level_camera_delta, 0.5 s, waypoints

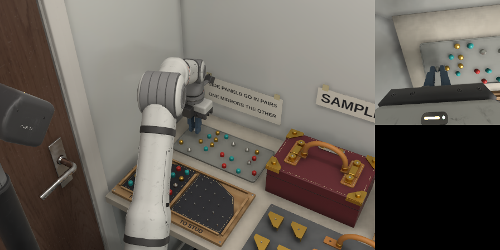R -24 1006 1151, 0 100 0, 84 0 -54, 12. Camera 1849, -3 65 76, 100 5 0

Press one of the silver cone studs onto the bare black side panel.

R489482301500500500488
